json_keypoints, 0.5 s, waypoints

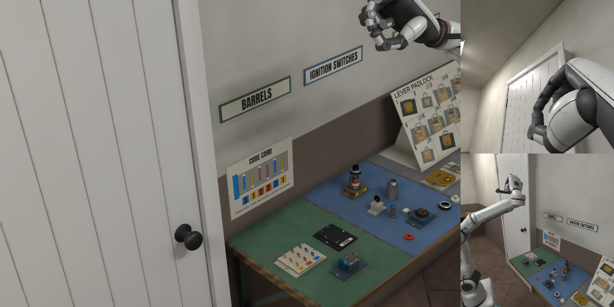R 412 175 736, -16 97 -17, 41 22 89, 0, tips 24 58 154, 26 75 157, 9 62 96, -14 59 85, -30 57 77. Base. Camera -526 939 1144, 79 -36 -49, -45 -89 -8
{"arm": {"points": [430.7, 58.7, 756.7, 408.1, 173.2, 727.0, 416.2, 177.7, 744.7], "thumb": [24.1, 57.8, 154.1], "index": [26.4, 75.2, 156.8], "middle": [9.2, 61.9, 95.9], "ring": [-13.7, 58.8, 85.4], "little": [-30.0, 56.7, 77.2]}, "base": [0.0, 0.0, 0.000]}

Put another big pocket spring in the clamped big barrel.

{"arm": {"points": [433.2, 55.1, 755.3, 409.9, 169.8, 727.0, 415.7, 173.8, 745.8], "thumb": [24.4, 60.3, 153.1], "index": [26.7, 73.6, 155.5], "middle": [9.0, 61.9, 96.6], "ring": [-13.9, 59.0, 85.3], "little": [-29.5, 56.7, 77.0]}, "base": [0.1, -0.1, 0.000]}
